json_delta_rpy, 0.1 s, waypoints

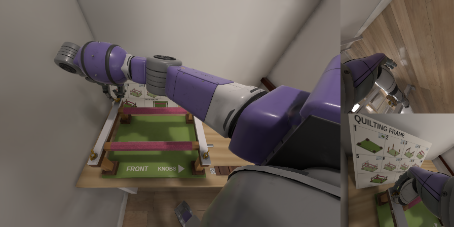R 624 -114 958, -1 18 -98, 9 -98 -18, 18, tips 15 30 124, 23 63 125, 6 63 125, -10 40 66. L -195 247 483, -65 -65 -40, 31 -70 64, 96, tips 15 12 123, 21 -106 124, 4 -106 125, -13 -107 122. Base. Head -40 50. Camera 139 -50 1326, 49 -42 -76, -64 -76 0

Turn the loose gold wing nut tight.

{"right": {"position": {"x": 0.1, "y": 1.5, "z": 11.5}, "rotation": {"roll": 0.0, "pitch": 0.0, "yaw": 30.9}, "grip": 0.16, "thumb": {"thumb_x": 1.1, "thumb_y": 0.8, "thumb_z": -0.1}, "index": {"index_x": 0.0, "index_y": -0.5, "index_z": 0.0}, "middle": {"middle_x": 0.2, "middle_y": -1.6, "middle_z": -0.3}, "ring": {"ring_x": 0.0, "ring_y": 0.0, "ring_z": 0.1}}, "left": {"position": {"x": -0.8, "y": -0.6, "z": 0.9}, "rotation": {"roll": 0.0, "pitch": 0.0, "yaw": -0.1}}, "base": {"forward": 0.1, "left": 0.0, "turn_left": 0.0}, "head": {"pan": 0.9, "tilt": -0.1}}
